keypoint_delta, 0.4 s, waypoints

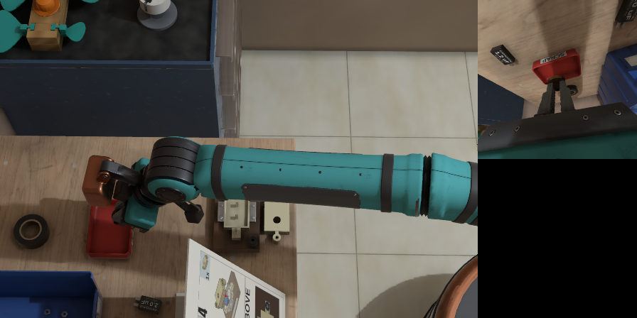R -229 1276 560, -51 86 7, -13 0 -99, 11. Camera 1363, -2 89 46, 100 2 0

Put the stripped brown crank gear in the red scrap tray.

R477514497497499489500499511
